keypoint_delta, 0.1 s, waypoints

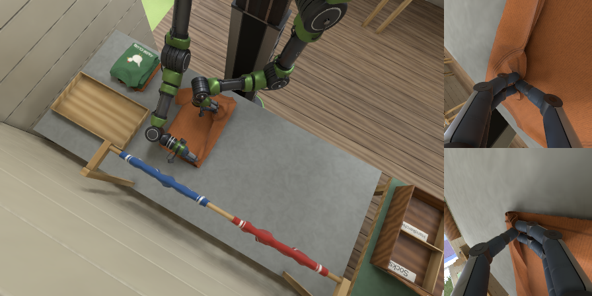R -83 1132 221, 58 76 -31, -66 66 36, 0, tips 0 -8 144, 12 4 146, -12 4 146. L 11 1124 488, 54 84 -3, -84 54 5, 0, tips 0 4 145, 12 -6 147, -12 -7 145. Base. Camera 1157, 5 97 24, 100 -5 0

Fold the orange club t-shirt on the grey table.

R499501500501498500502498500t500523486i500482491m500481490 L499501500500500501500500501t500475484i500521489m500518492 B500500500
